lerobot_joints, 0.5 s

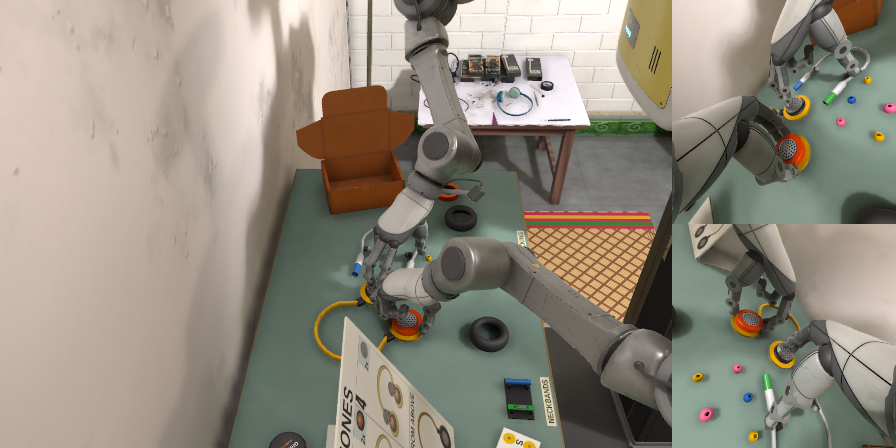R joints 63 26 -110 104 5 -52 94, 489 71 39, 4 2 -100, 76 64 4, 104, tips 9 -11 133, 25 112 135, 7 114 135, -11 44 71. L joints 13 49 -56 118 13 -51 42, 483 192 32, 0 0 -100, -87 50 0, 46, tips 13 -20 134, 26 -82 135, 7 -81 135, -11 -44 69. Torso joints 849. Camera 529 898 887, 7 -74 -67, -100 -3 -6
{"right_j1.pos": 62.7, "right_j2.pos": 26.4, "right_j3.pos": -109.7, "right_j4.pos": 104.4, "right_j5.pos": 4.7, "right_j6.pos": -52.2, "right_j7.pos": 93.6, "right_grip.pos": 100, "right_thumb_x.pos": 8.7, "right_thumb_y.pos": -10.5, "right_thumb_z.pos": 132.9, "right_index_x.pos": 25.4, "right_index_y.pos": 112.3, "right_index_z.pos": 134.9, "right_middle_x.pos": 6.9, "right_middle_y.pos": 114.3, "right_middle_z.pos": 135.0, "right_ring_x.pos": -10.9, "right_ring_y.pos": 43.5, "right_ring_z.pos": 71.4, "left_j1.pos": 13.3, "left_j2.pos": 49.4, "left_j3.pos": -56.4, "left_j4.pos": 117.9, "left_j5.pos": 13.0, "left_j6.pos": -51.0, "left_j7.pos": 41.5, "left_grip.pos": 44, "left_thumb_x.pos": 13.5, "left_thumb_y.pos": -19.6, "left_thumb_z.pos": 133.9, "left_index_x.pos": 25.7, "left_index_y.pos": -81.7, "left_index_z.pos": 135.4, "left_middle_x.pos": 7.0, "left_middle_y.pos": -81.2, "left_middle_z.pos": 134.8, "left_ring_x.pos": -10.7, "left_ring_y.pos": -43.9, "left_ring_z.pos": 68.7, "t1.pos": 849.0}

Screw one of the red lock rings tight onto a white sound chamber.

{"right_j1.pos": 63.4, "right_j2.pos": 25.9, "right_j3.pos": -110.3, "right_j4.pos": 103.7, "right_j5.pos": 7.8, "right_j6.pos": -51.4, "right_j7.pos": 92.8, "right_grip.pos": 88, "right_thumb_x.pos": 8.7, "right_thumb_y.pos": -10.6, "right_thumb_z.pos": 133.3, "right_index_x.pos": 25.5, "right_index_y.pos": 113.0, "right_index_z.pos": 134.4, "right_middle_x.pos": 6.9, "right_middle_y.pos": 101.6, "right_middle_z.pos": 137.0, "right_ring_x.pos": -10.9, "right_ring_y.pos": 43.5, "right_ring_z.pos": 71.5, "left_j1.pos": 28.4, "left_j2.pos": 58.7, "left_j3.pos": -71.0, "left_j4.pos": 115.7, "left_j5.pos": 36.8, "left_j6.pos": -33.6, "left_j7.pos": 15.3, "left_grip.pos": 29, "left_thumb_x.pos": 15.6, "left_thumb_y.pos": -51.1, "left_thumb_z.pos": 124.9, "left_index_x.pos": 23.7, "left_index_y.pos": -63.7, "left_index_z.pos": 132.4, "left_middle_x.pos": 6.0, "left_middle_y.pos": -66.2, "left_middle_z.pos": 130.8, "left_ring_x.pos": -10.7, "left_ring_y.pos": -44.8, "left_ring_z.pos": 62.9, "t1.pos": 848.4}
